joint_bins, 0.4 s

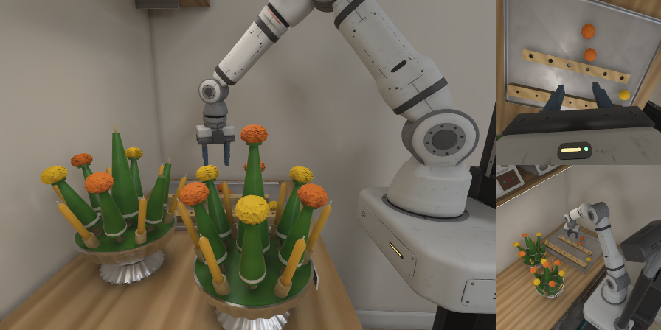R joints 21 32 101 -10 44 56, 569 -224 952, 2 -14 -99, -94 -34 3, 55. Torso joints 506. Base. Camera 441 547 1156, 3 -96 -26, -100 -4 0

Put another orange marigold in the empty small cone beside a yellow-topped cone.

154 153 119 140 114 129 126 128 128 128 128
